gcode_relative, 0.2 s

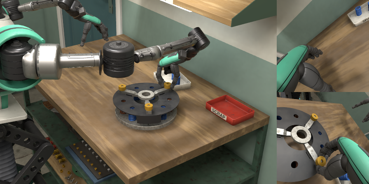R 574 -257 93, -1 -1 -100, -49 87 0, 18, tips 15 28 124, 24 62 126, 6 61 124, -10 42 56, -22 42 51. L 485 154 149, 0 0 -100, -100 0 0, 96, tips 15 12 123, 21 -106 124, 4 -106 125, -13 -107 122, -28 -104 102. Base. Camera -244 -1310 796, 48 73 -48, 84 -55 0

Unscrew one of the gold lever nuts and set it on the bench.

T1 G91 G1 X-0.8 Y0.0 Z0.6 A0.2 B0.2 C2.8 S3.6
T1 M100 (thumb) 0.0 -1.2 0.6
T1 M100 (middle) 0.1 1.9 0.8
T1 M100 (ring) 0.2 0.8 -0.9
